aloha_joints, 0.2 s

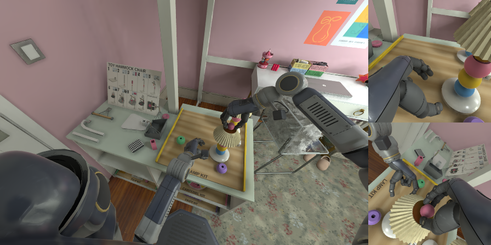R joints 32 81 -75 78 106 -78 -47, 490 -48 259, -1 0 -100, -1 100 0, 24, tips 16 27 125, 24 66 126, 6 66 125, -10 41 66, -22 39 59. L joints 43 -24 -55 110 -17 -39 49, 442 38 86, 39 -55 -74, -87 -49 -8, 58, tips 15 -10 124, 23 -83 126, 6 -83 125, -10 -40 66, -21 -39 59. Torso joints 579. Base. Camera 94 36 679, 63 20 -75, 31 -95 1
[0.749, -0.424, -0.963, 1.926, -0.304, -0.677, 0.857, 0.60, 0.015, -0.010, 0.124, 0.023, -0.083, 0.126, 0.006, -0.083, 0.125, -0.010, -0.040, 0.066, -0.021, -0.039, 0.059, 0.565, 1.421, -1.303, 1.367, 1.848, -1.359, -0.818, 0.25, 0.016, 0.027, 0.125, 0.024, 0.066, 0.126, 0.006, 0.066, 0.125, -0.010, 0.041, 0.066, -0.022, 0.039, 0.059, 0.579, 0.000, 0.000, 0.000]

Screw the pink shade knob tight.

[0.748, -0.424, -0.962, 1.928, -0.304, -0.678, 0.857, 0.61, 0.015, -0.011, 0.124, 0.024, -0.083, 0.126, 0.006, -0.083, 0.125, -0.010, -0.040, 0.066, -0.021, -0.039, 0.059, 0.432, 1.434, -1.268, 1.154, 1.947, -1.591, -1.233, 0.09, 0.015, 0.032, 0.124, 0.023, 0.062, 0.125, 0.006, 0.063, 0.125, -0.010, 0.041, 0.066, -0.021, 0.039, 0.059, 0.578, 0.000, 0.000, 0.000]
